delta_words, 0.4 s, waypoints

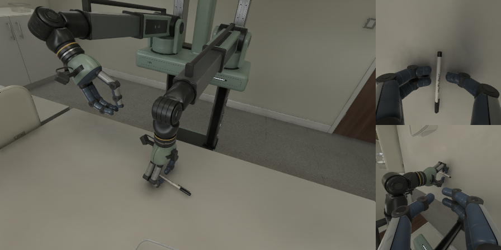R -165 289 483, 67 71 -22, -69 71 17, 14, tips 0 -16 145, 12 15 147, -12 15 146. L -18 500 429, 1 100 0, 55 0 84, 24, tips 0 21 130, 12 -20 131, -12 -20 131. Camera 502, 7 56 83, 99 -13 0

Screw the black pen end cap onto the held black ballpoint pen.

R right 0 tipaway 0t500500500i500500500m500499500 L right 7 up 55 near 2t500500500i500500500m500499500
